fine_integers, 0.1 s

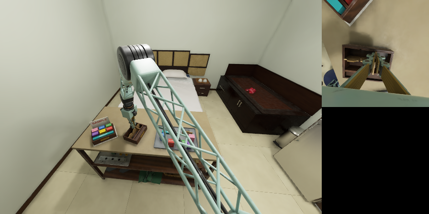R 756 547 866, 0 0 -100, 96 -29 0, 4. Camera 66 217 1665, 79 7 -61, 8 -100 0
75554,54669,86588,25177,18765,19,370

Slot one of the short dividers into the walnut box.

75554,54669,86088,25178,18763,53,0
